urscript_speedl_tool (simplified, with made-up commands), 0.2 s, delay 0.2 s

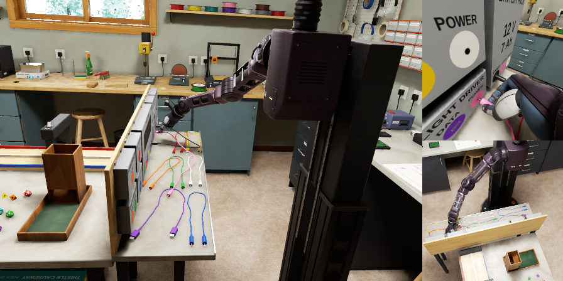R -215 533 1406, -49 82 -30, -28 18 94, 0, tips 18 31 104, 13 50 105, 6 38 52, -9 37 47, -18 35 43. Base. Camera 611, 2 38 93, 100 -6 0

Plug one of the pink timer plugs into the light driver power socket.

speedl(in_tool([0.000, 0.000, 0.000, -0.02, 0.00, 0.03]), a=5)
rq_move(255)
set_thumb([0.001, 0.029, -0.015])
set_index([0.006, -0.020, -0.011])
set_middle([0.000, 0.000, 0.000])
set_ring([0.000, 0.000, 0.000])
set_little([0.000, 0.000, 0.000])
set_base([0.000, 0.000, 0.00])
